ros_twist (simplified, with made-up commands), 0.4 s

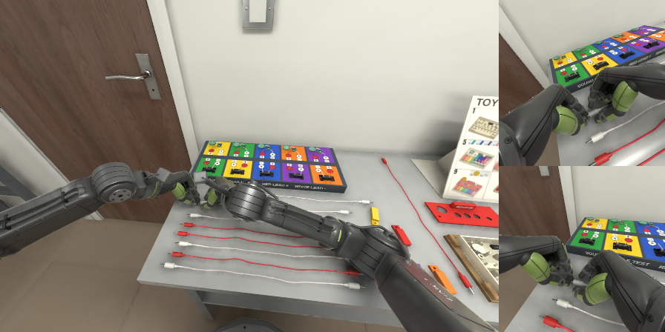R 434 173 14, -3 63 -78, 100 1 -2, 10, tips 15 29 125, 15 64 125, 6 44 75, -10 40 66, -21 39 59. L 432 203 18, -2 -41 -91, -100 6 0, 0, tips 15 -40 123, 18 -52 126, 6 -44 68, -10 -41 61, -22 -41 55. Base. Head 6 42. Camera 104 11 466, 74 7 -67, 10 -100 0

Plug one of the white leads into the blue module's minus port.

right_twist: {linear: {x: -0.002, y: 0.000, z: 0.000}, angular: {x: 0.00, y: 0.00, z: 0.00}}
right_gripper: {position: 0.009}
right_thumb: {thumb_x: -0.001, thumb_y: 0.002, thumb_z: -0.002}
right_index: {index_x: 0.000, index_y: 0.000, index_z: 0.000}
right_middle: {middle_x: 0.000, middle_y: 0.000, middle_z: 0.000}
right_ring: {ring_x: 0.000, ring_y: 0.000, ring_z: 0.000}
right_little: {little_x: 0.000, little_y: 0.000, little_z: 0.000}
left_twist: {linear: {x: 0.002, y: -0.001, z: -0.005}, angular: {x: 0.00, y: 0.00, z: 0.00}}
left_gripper: {position: 0.000}
left_thumb: {thumb_x: 0.000, thumb_y: 0.000, thumb_z: 0.000}
left_index: {index_x: 0.000, index_y: 0.000, index_z: 0.000}
left_middle: {middle_x: 0.000, middle_y: 0.000, middle_z: 0.000}
left_ring: {ring_x: 0.000, ring_y: 0.000, ring_z: 0.000}
left_little: {little_x: 0.000, little_y: 0.000, little_z: 0.000}
cmd_vel: {linear: {x: 0.000, y: 0.000}, angular: {z: 0.000}}
head: {pan: 0.00, tilt: 0.00}
